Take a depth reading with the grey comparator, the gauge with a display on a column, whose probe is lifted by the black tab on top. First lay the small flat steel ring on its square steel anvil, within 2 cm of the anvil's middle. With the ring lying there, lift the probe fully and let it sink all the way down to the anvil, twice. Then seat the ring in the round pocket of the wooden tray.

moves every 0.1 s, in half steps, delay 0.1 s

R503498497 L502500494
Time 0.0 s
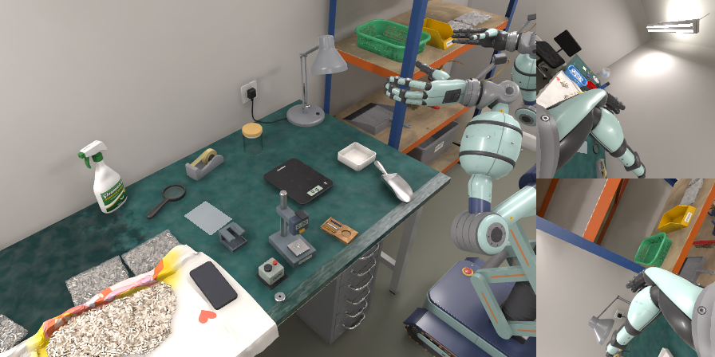C540 R663651609400496494494525597096t515488623i521606624m504606625r487607622e743721597 L578621489433493574575498567096t515512623i521394624m504394625r487393622e614682414

R501502496 L502502494
R501514498e501522498 L504516495e503502492
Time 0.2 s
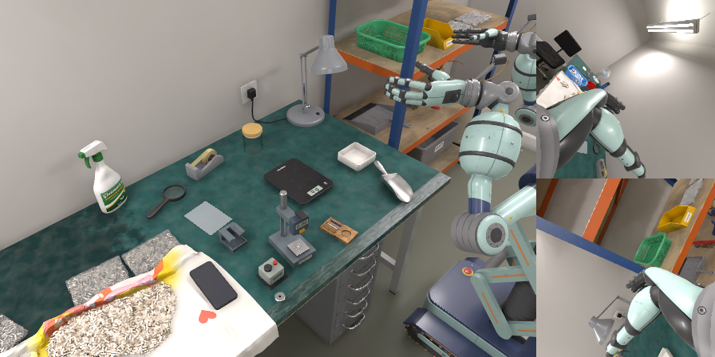C540 R663651609400497494494525597096t515488623i521606624m504606625r487607622e744721597 L578621489433493574575498567096t515512623i521394624m504394625r487393622e614683414

R501532498e501538498 L503534497e503518492
R503548499e503552497 L501550496e501536496
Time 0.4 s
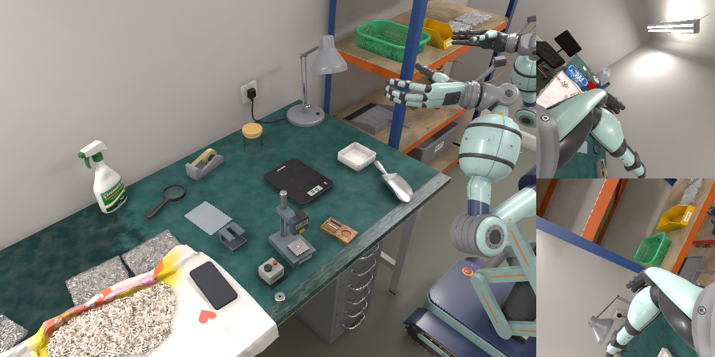C540 R663653609400496494494525597096t515488623i521606624m504606625r487607622e744723597 L578624489433493574575498567096t515512623i521394624m504394625r487393622e614684414

R503550499e506554496 L499550496e501542498
R503548497e506554496 L501548496e501540498
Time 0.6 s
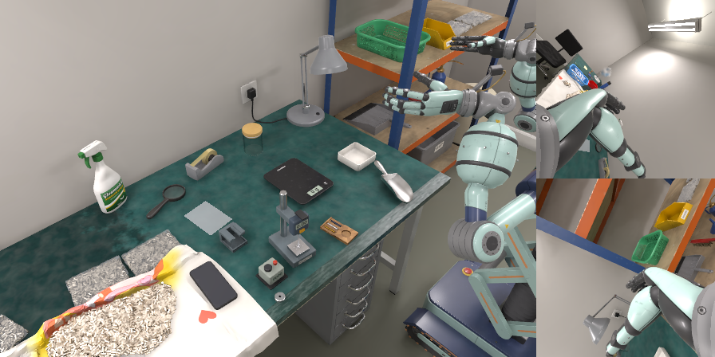C540 R663659609400497494494525596096t515488623i521606624m504606625r487607622e744728596 L578630489433493574575498567096t515512623i521394624m504394625r487393622e614690414

R501542496e503548497 L504544495e502532494
R501536496e501544498 L504538495e503526492
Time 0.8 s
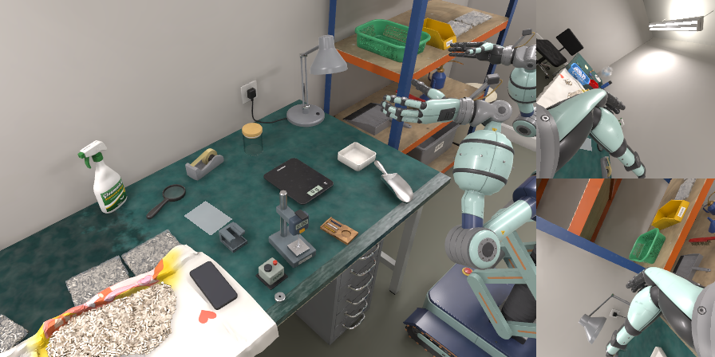C540 R663664609400497494494525596096t515488623i521606624m504606625r487607622e745733596 L577635489433493574575498567096t515512623i521394624m504394625r487393622e614696415

R501532498e498540499 L504534495e501518492
R503524499e494532504 L501524496e503502486
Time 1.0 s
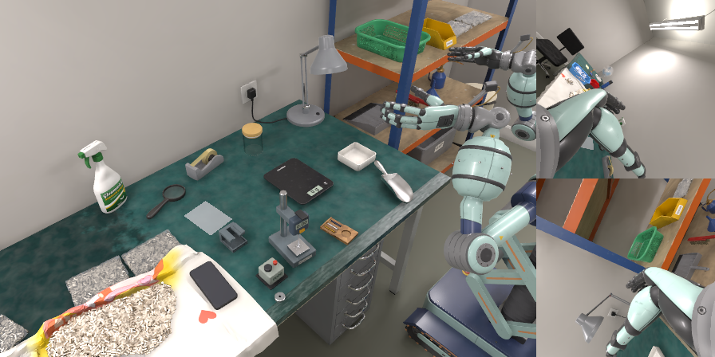C540 R663668609400496494494525597096t515488623i521606624m504606625r487607622e745738596 L578639489434493574575498567096t515512623i521394624m504394625r487393622e614700415

L501510496
hold
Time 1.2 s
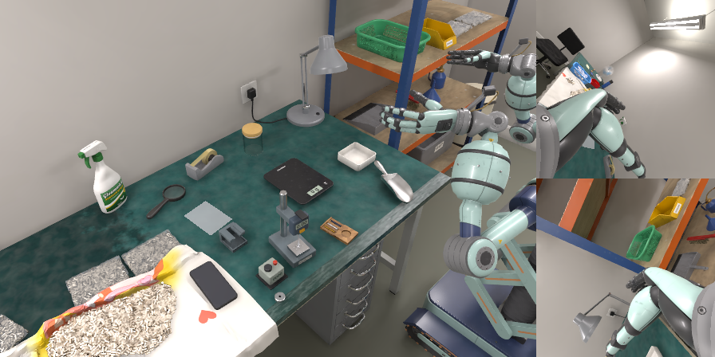C540 R663671609400497494494525597096t515488623i521606624m504606625r487607622e744741596 L577642490433493574575498567096t515512623i521394624m504394625r487393622e614702414

hold
hold
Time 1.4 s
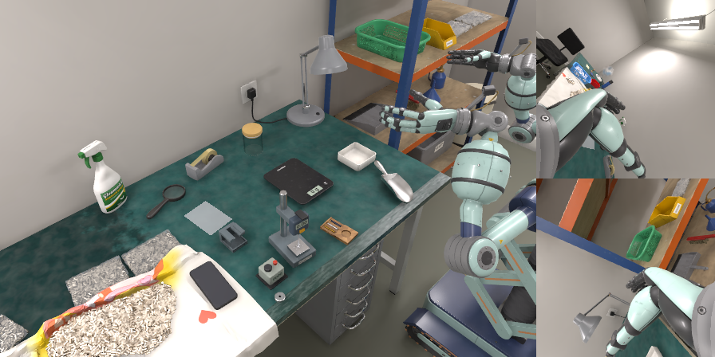C540 R663670609400496494494525597096t515488623i521606624m504606625r487607622e743741597 L578641489433493574575498567096t515512623i521394624m504394625r487393622e614702413

hold
hold
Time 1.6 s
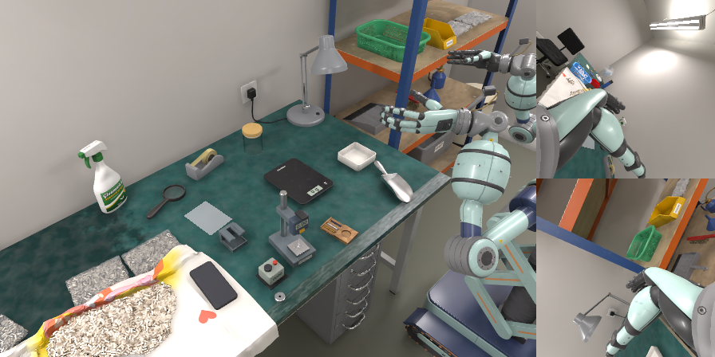C540 R664670609400496494494525597096t515488623i521606624m504606625r487607622e744741597 L578641489433493574575498567096t515512623i521394624m504394625r487393622e614702414

R501498496 Li499500500m500510500r500504501
Li497500500m500534493r500524499
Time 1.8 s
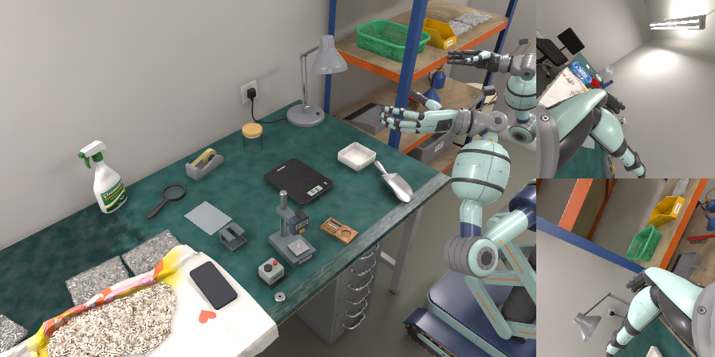C540 R663670609400497494494525597096t515488623i521606624m504606625r487607622e744741597 L578641489433493574575498567096t515512623i521394624m504394625r487393622e614702414

Li495500500m501555471r501558481
Li495500500m502549457r502560455
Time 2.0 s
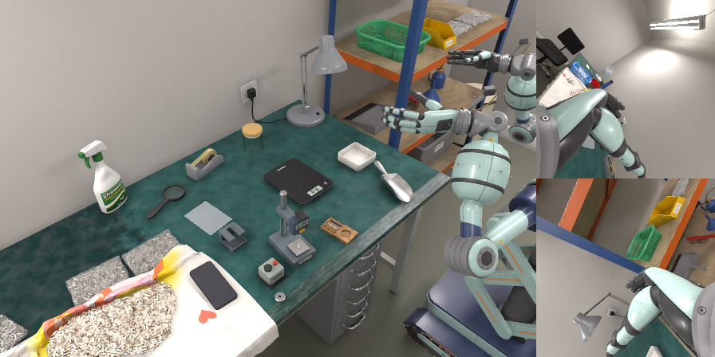C540 R663670609400497494494525597096t515488623i521606624m504606625r487607622e743741597 L578641489433493574575498567091t515512623i519394624m504418622r487409622e614702414

Lm502527461r503538450
Lm501508479r502511466
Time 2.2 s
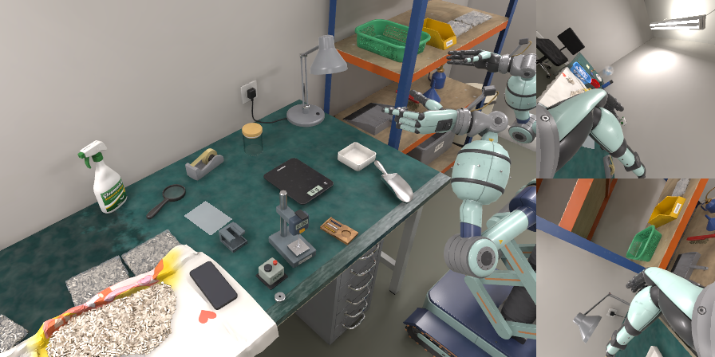C540 R663670609400497494494525597096t515488623i521606624m504606625r487607622e743741597 L578641489433493574575498567073t515512623i516395624m505453591r489457591e614702414

Lm501503492r501501485
Lm500500495
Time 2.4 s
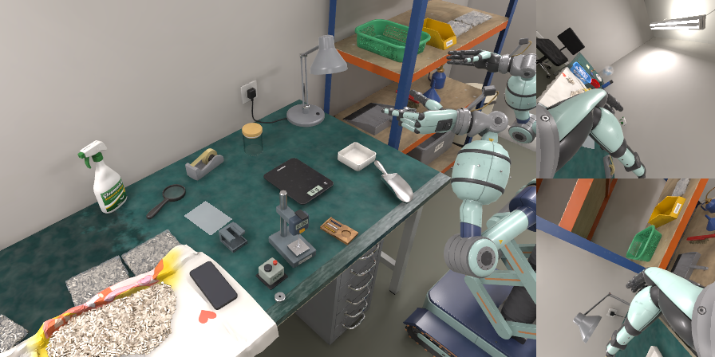C540 R663670609400497494494525597096t515488623i521606624m504606625r487607622e743741597 L578641489433493574575498567072t515512623i515395624m506456579r490460570e614702414

Lr500499497
L498504493t500498501i500508502
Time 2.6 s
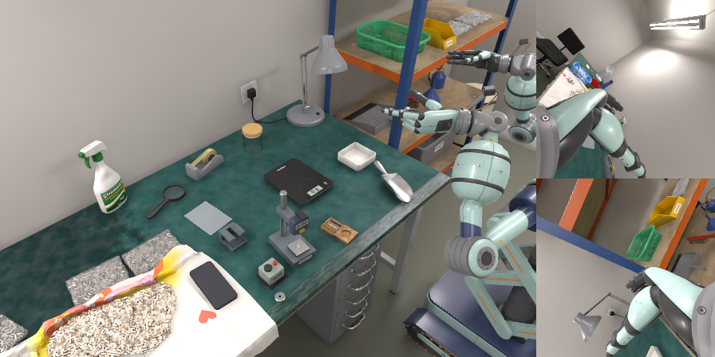C540 R663670609400497494494525597096t515488623i521606624m504606625r487607622e743741597 L578641489433493574575498567072t515512623i515395624m506457576r490460567e614702414

L487522483497498497500t500495502i500511502
L472542470492496491500t500492501i500513501
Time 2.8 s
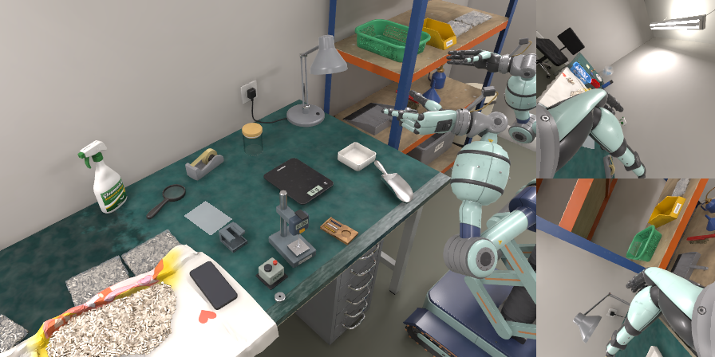C540 R663670609400496494494525597096t515488623i521606624m504606625r487607622e743741597 L577642489433493574574498567069t515511623i515399625m506456575r490460566e614703414

L457560458490494486500t500490501i500511496
L449572451488494485500t500489500i500510490
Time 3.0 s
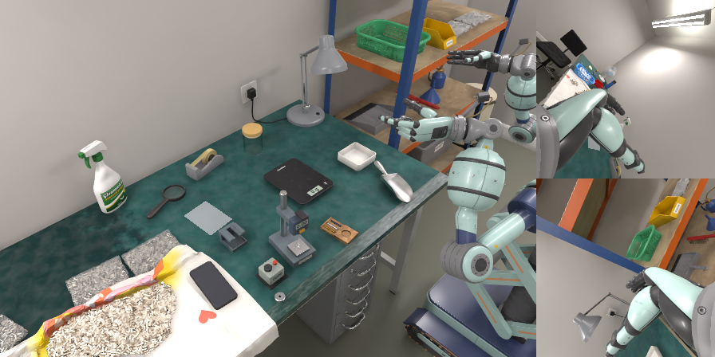C540 R663670609400497494494525596096t515488623i521606624m504606625r487607622e743741597 L573647486432498573573498568059t515506625i515408625m506456574r490459566e614710416

L446578448486494485500t500491497i500510486
L444578447487492483500t500490491i501509486e530562498
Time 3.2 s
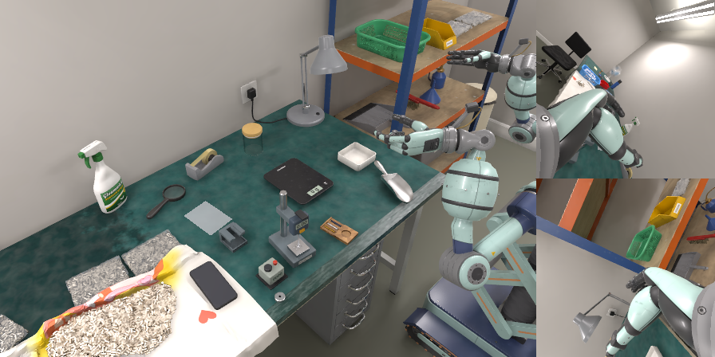C540 R663670609400497494494525596096t515488623i521606624m504606625r487607622e743741597 L567656481431506572572497570048t515499625i515416619m506456574r490459566e616720418

L446578448487492483500t500489485i500504493e532548492
L445578450487492483500t500490485i500503496e530540493
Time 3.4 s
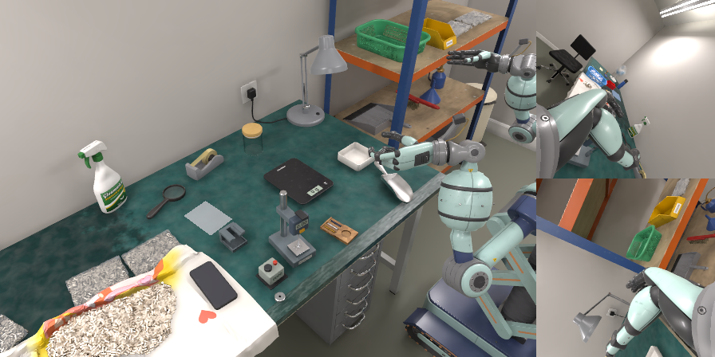C540 R663670609400497494494525597096t515488623i521606624m504606625r487607622e743741597 L561665475429513569570496572038t516492619i516422609m506456574r490459566e620728419

L445578450487492483500t500494493i500500499e527534494
L445576450487492483500t500494502i501507497m500500498r500500499e522524491
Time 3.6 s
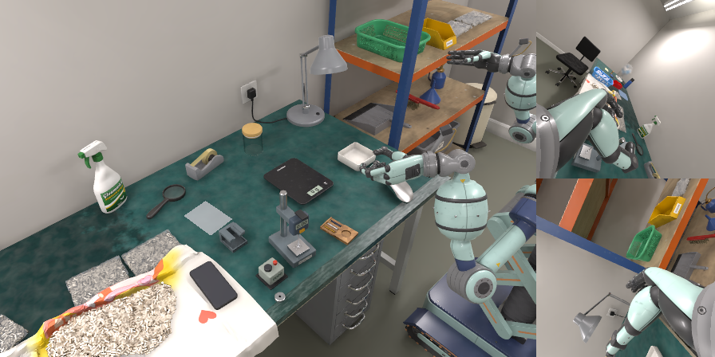C540 R663670609400496494494525597096t515488623i521606624m504606625r487607622e744741597 L555673470429521567568495574031t516485609i516423608m506456574r490459566e624733418

L445578450486494485500t500500499i500502500m500501500r500501500e522520491
L445578450486494485500t500499497e518514491
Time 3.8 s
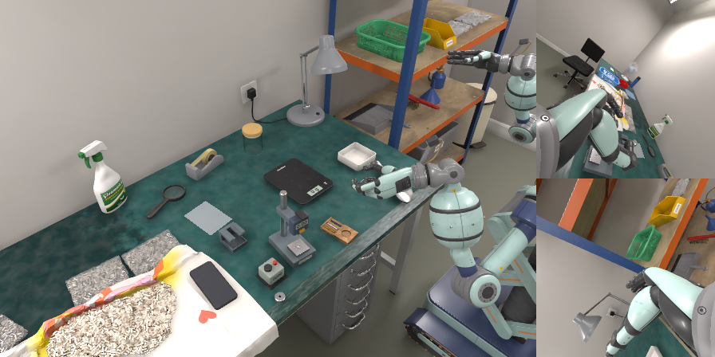C540 R663670609400497494494525597096t515488623i521606624m504606625r487607622e744741597 L549682465429529564565495576027t516483611i516426607m506456574r490459566e627737417

L445578450487492483500m500500501e513508492
L445576450487492483500t500501500i500502500e507500492
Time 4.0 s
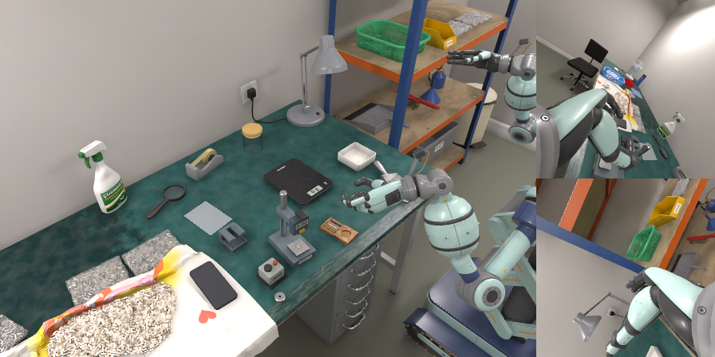C540 R663670609400497494494525597096t515488623i521606624m504606625r487607622e743741597 L543691460429536561564495577027t516483608i516425608m506457574r490460566e630739416

L444578452487492483500t501491498i502509497m500500498r500499498e503496491
L444578452486492485500t500499499i500499500m500500499r500499500e501494492
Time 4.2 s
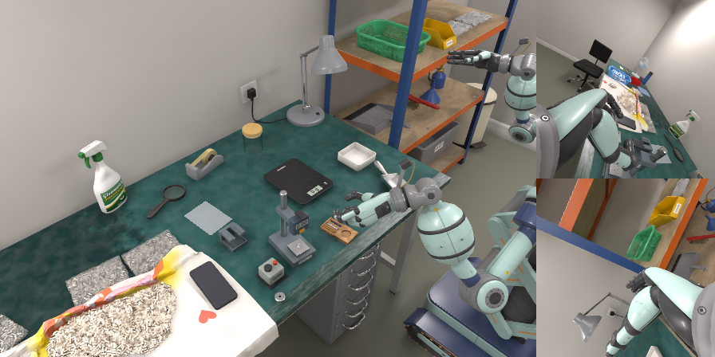C540 R663670609400497494494525597096t515488623i521606624m504606625r487607622e743741597 L537699454430544557561495579026t516483608i516426608m506456574r490460566e632740415

L445578450486492485500t500500499m500500501e496490494
L443578449487494483500m500500501r500500501e491486497
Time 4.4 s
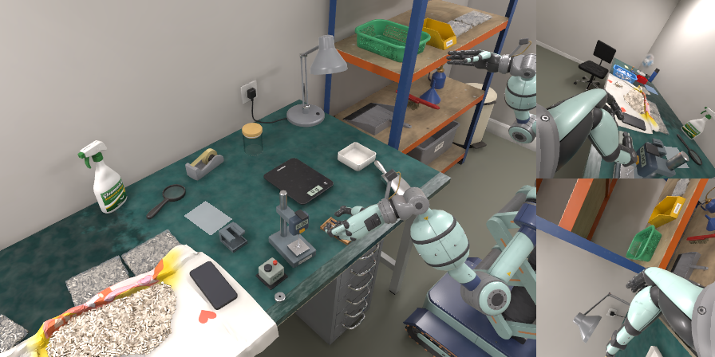C540 R663670609400497494494525597096t515488623i521606624m504606625r487607622e743741597 L531708449431550552559496581021t516479606i517428607m506457573r490459565e633741413

L444578452487494483500e484480499
L444578452486492485500e479476499
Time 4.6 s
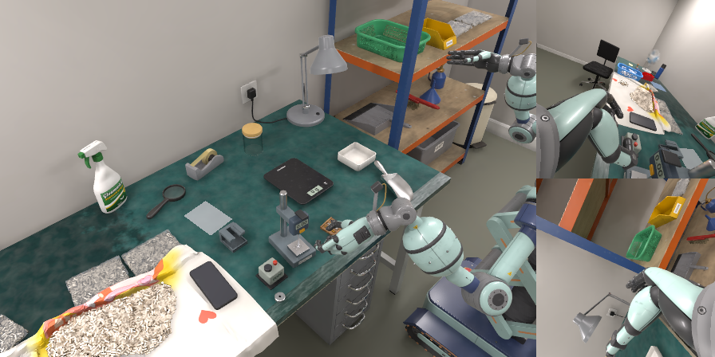C540 R663670609400497494494525597096t515488623i521606624m504606625r487607622e743741597 L525717444434557549557496582026t516481607i516425608m506457574r490459566e633740413

L444578452486492485500
L444578452486494485500
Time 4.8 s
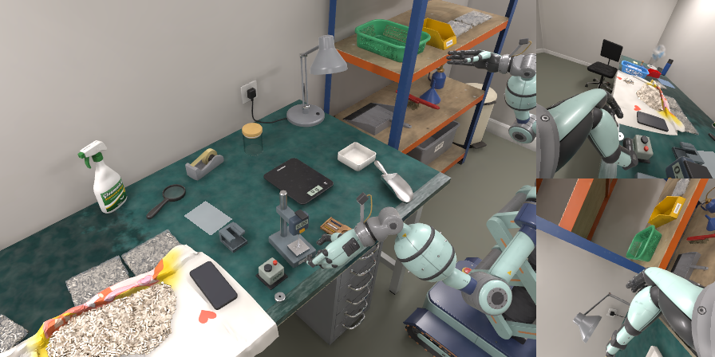C540 R663670609400497494494525597096t515488623i521606624m504606625r487607622e743741597 L519725439436563543554497584026t516481606i516425608m506457574r490459566e632738412

L443578456488494485500
L445582463488494485500
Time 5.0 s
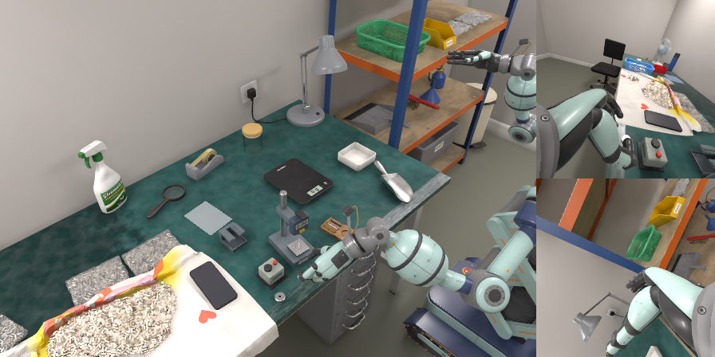C540 R663670609400497494494525597096t515488623i521606624m504606625r487607622e743741597 L513734434439569539553498585026t516481606i516425608m506457574r490459566e630736412

L449586477491494489500e459474528
L454584491494496494500e460482537
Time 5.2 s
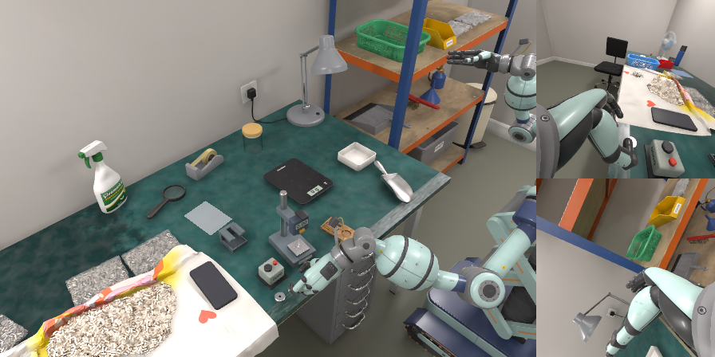C540 R663670609400497494494525597096t515488623i521606624m504606625r487607622e743741597 L507743430442574535551499586026t516481606i516425608m506457574r490459566e627734413

L466568501497498497500
L478546508
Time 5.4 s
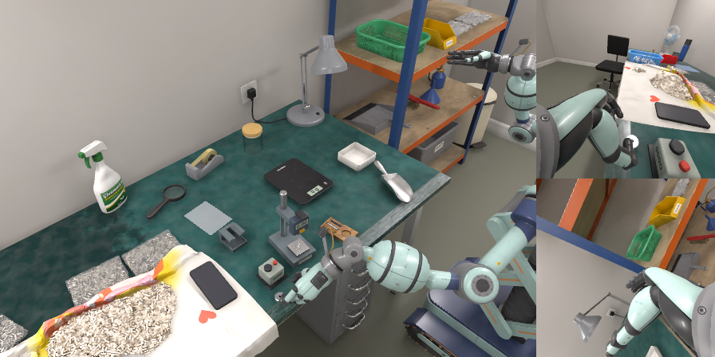C540 R663670609400497494494525597096t515488623i521606624m504606625r487607622e743741597 L503753429443576533550500587026t516481606i516425608m506457574r490459566e624732416

L492524506
hold
